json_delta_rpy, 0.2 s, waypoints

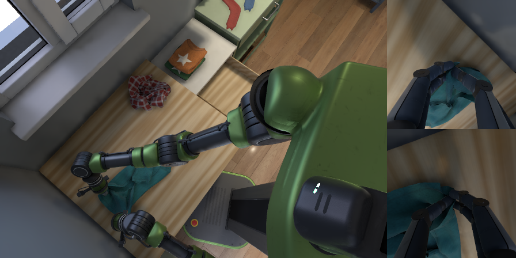R 622 30 799, 20 11 -97, 77 -64 8, 0, tips 0 -6 145, 12 4 147, -12 5 147. L 459 139 847, 11 8 -99, 99 10 12, 0, tips 0 7 145, 12 -4 146, -12 -5 147. Base. Camera 235 5 1918, 3 -28 -96, -98 -20 3

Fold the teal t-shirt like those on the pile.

{"right": {"position": {"x": 0.9, "y": -0.5, "z": 6.1}, "rotation": {"roll": 0.6, "pitch": -1.2, "yaw": -1.0}, "thumb": {"thumb_x": 0.0, "thumb_y": 26.6, "thumb_z": -16.3}, "index": {"index_x": 0.0, "index_y": -21.2, "index_z": -11.4}, "middle": {"middle_x": 0.0, "middle_y": -22.0, "middle_z": -12.0}}, "left": {"position": {"x": 0.2, "y": 0.0, "z": -0.1}, "thumb": {"thumb_x": 0.0, "thumb_y": -25.3, "thumb_z": -15.2}, "index": {"index_x": 0.0, "index_y": 19.8, "index_z": -10.6}, "middle": {"middle_x": 0.0, "middle_y": 20.5, "middle_z": -11.4}}}
